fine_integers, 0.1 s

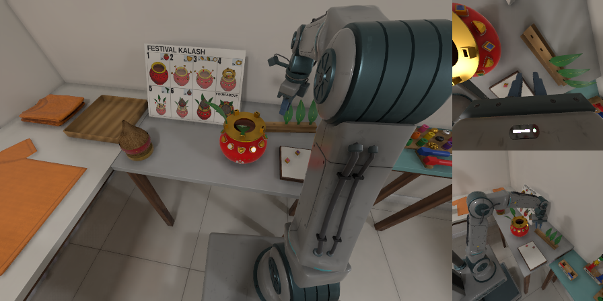R 541 -20 154, 5 2 -100, 84 -53 3, 22. Base. Camera 0 155 557, 64 4 -77, 6 -100 0
54086,-1975,15352,27448,15124,823,2193,0,0,0

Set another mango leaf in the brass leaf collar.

56166,-4330,13037,29793,9158,1809,2193,0,0,-3
